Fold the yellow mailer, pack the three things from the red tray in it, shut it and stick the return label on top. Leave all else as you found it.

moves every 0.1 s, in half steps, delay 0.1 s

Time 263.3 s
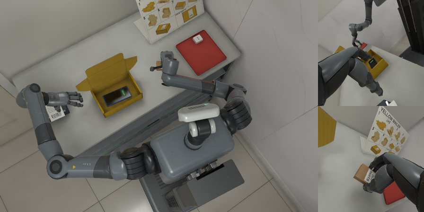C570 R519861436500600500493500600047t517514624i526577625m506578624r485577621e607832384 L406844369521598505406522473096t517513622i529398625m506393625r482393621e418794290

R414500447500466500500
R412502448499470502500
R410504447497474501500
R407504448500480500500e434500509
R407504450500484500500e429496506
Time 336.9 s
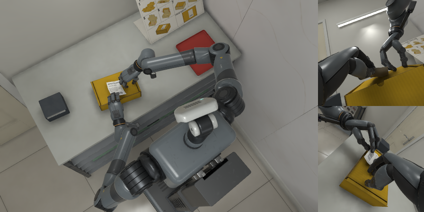C570 R474870412495600498409494460023t516525624i525565624m506565625r486566621e581791415 L459865393486544589525588460000t516457623i524449625m506448623r487454620e458826262

Rt501500500 L495512506i499509496m500502499
Lr500500499
R501508498t501500500 Lm500503498
Rt501501500
hold
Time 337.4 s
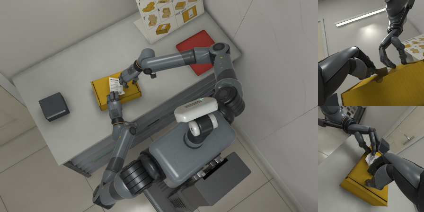C570 R474870412495600498409494460023t517526624i525565624m506565625r486566621e581791415 L458868395488544589525588460000t516457622i524448625m506447623r487454620e457826264

L500494500t503489496r500499501
Rt502502499 L501488498
L499484497500502500500e491492491
L499482497e488490492
Rt501502500 L500482500500504500500
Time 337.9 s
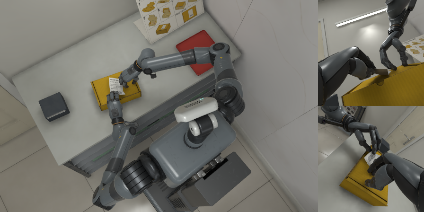C570 R475870412495600498409494460022t517526624i525565624m506565625r486566621e581791415 L459865394488544589525588460000t516457622i524448625m506447623r487452620e457826263

Rt501503500 L502482501
L499482502500504500500
L499484502
L499490502500502500500
Rt502504499
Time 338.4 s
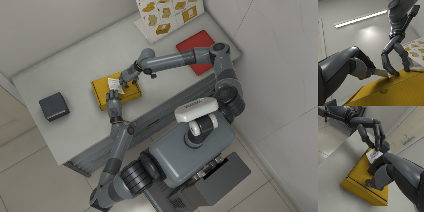C570 R475870412495600498409494460022t516527624i525565624m506565625r486566621e581791415 L459861394491544589523588459000t516457622i524448625m506447623r487452620e454824261

hold
hold
L498488504
Rt501503500 L497474507
L497470507
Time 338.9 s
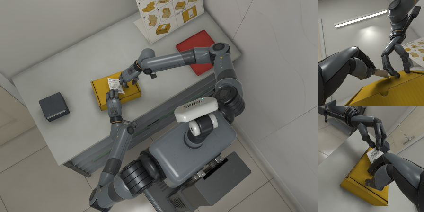C570 R475870412495600498409494460021t517528623i525565624m506565625r486566621e581791415 L459859395491544589523588459000t516457622i524448625m506447623r487452620e454824261

L495470506
L492470507m500504498r500501500
L490470507
Rt501502500 L489470506
L489472506
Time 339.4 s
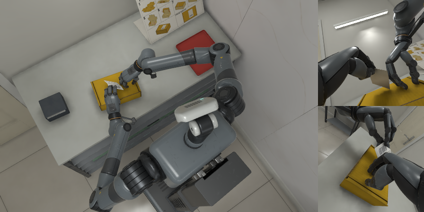C570 R475870412495600498409494460021t517528624i525565624m506565625r486566621e581791415 L457851397491544589523588459000t516457622i524448625m506447623r487453620e454823260

L493482506e491494500
hold
hold
hold
L497504505503494488500
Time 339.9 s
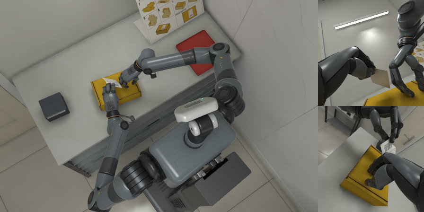C570 R475870412495600498409494460021t517528624i525565624m506565625r486566621e581791415 L456847397491544589523588459000t516457622i524448625m506447623r487453620e453822259

L494506508505488476500
L493508510506484472500
Rt500502500 L495508511506484472500
L497508512506484472500
L495508511506484474500
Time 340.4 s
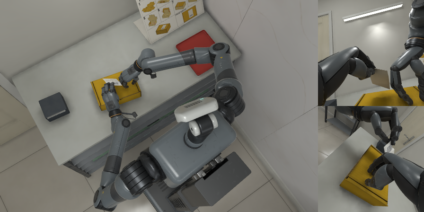C570 R475870412495600498409494460021t517528624i525565624m506565625r486566621e581791415 L455848399490542590543584466000t516457622i524448625m506447623r487453620e459827262

L493508510506484474500
L495508511506484472500
Rt501502499 L495508511506484472500
L495506511506484474500t503490496m500505497
L497504507503490484500
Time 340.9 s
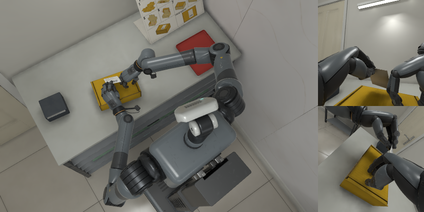C570 R475870412495600498409494460021t517528624i525565624m506565625r486566621e581791415 L454850402487540591567571479000t516457622i524448625m506447623r487453620e467831266

hold
Rt500501500
hold
L500502500
L500510500
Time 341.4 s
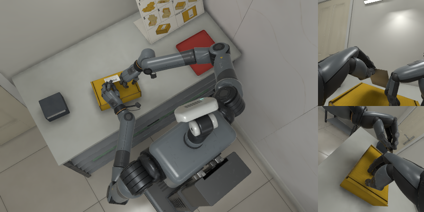C570 R475870412495600498409494460021t517528623i525565624m506565625r486566621e581791415 L453851403486539591573566483000t516457622i524448625m506447622r487453620e470832268

L500520500
L500524500
Rt501501500 L500524500
L502524496
L502522492
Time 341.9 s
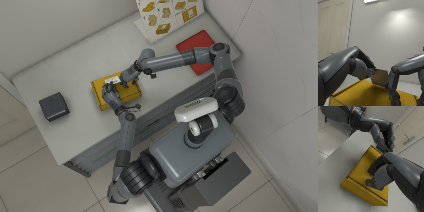C570 R475870412495600498409494460021t517528623i525565624m506565625r486566621e581791415 L454855403486539591573566483000t517457622i524448625m506447622r487453620e471833268

L502522490
L502522490
L504522491
L503522493
L503522493
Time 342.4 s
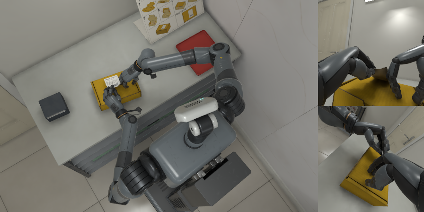C570 R475870412495600498409494460021t517528623i525565624m506565625r486566621e581791415 L455861400486539591573566483000t517457622i524448625m506447622r487453620e471833268

R498504499 L501522494
R496486503500502500500 L500514496
R490468511500506500500 L500504500
R475464530499514502500
R462474544499520502500t499499500 L502500501
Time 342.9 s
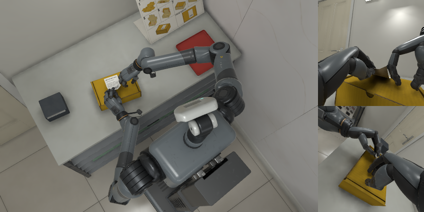C570 R474867413495600498408495461020t517529623i525565624m506565625r486566621e581790415 L455865399486539591573566483000t517457622i524448625m506447622r487453620e472833268

R446482541500520500500
R434488524500516500500
R428498502
R431504483502504501500e436506490
R446518479
